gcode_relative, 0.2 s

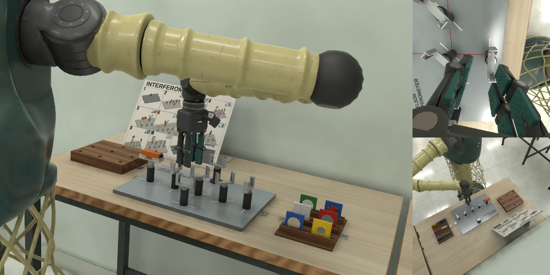R 427 -421 145, 0 -1 -100, -82 57 0, 36. Base. Camera -871 -605 590, 96 10 -28, 13 -99 9

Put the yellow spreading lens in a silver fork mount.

M100 (base) -11.5 0.6 -6.8
